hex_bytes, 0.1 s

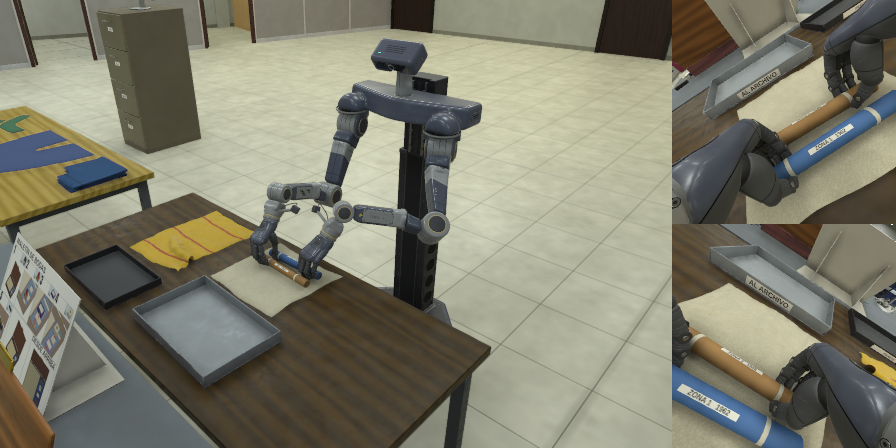R -245 965 1522, 13 98 -12, -66 -1 -75, 21, tips 15 25 125, 20 61 126, 4 62 126, -13 60 122, -27 57 109. L -105 968 1457, -12 98 13, 74 0 67, 22, tips 15 -25 124, 21 -62 126, 4 -62 126, -12 -60 121, -29 -58 109. Base. Camera 990, -1 48 88, 100 1 0

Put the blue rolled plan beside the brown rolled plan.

7FE8107FB800800800ECB80077382680086682680080D80D80080D80D8008008007FD812808800800800EB580D8808268007B381A7FB7F280E8007F380D800800800800800800
